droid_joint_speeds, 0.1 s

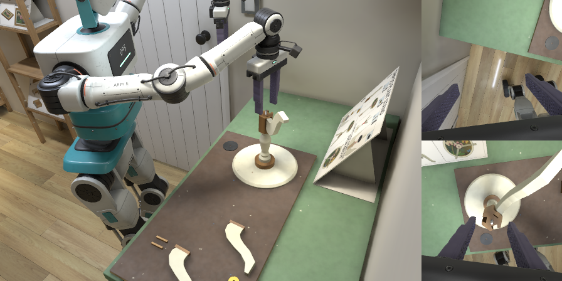R joints 91 -2 -55 38 -118 111 -108, 602 -68 1069, 0 1 -100, -61 -79 -1, 61. L joints -30 135 35 102 127 -79 34, 432 297 1098, 0 0 -100, 0 -100 0, 128. Torso joints 385. Base. Camera 598 -972 1652, -15 77 -62, 99 14 -8

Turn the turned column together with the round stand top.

[-0.14, 0.02, -0.08, 0.14, -0.06, -0.06, 0.17, 0.52, 0.00, 0.00, 0.00, 0.00, 0.00, 0.00, 0.00, 0.00, 0.000, 0.000, 0.000, 0.00]
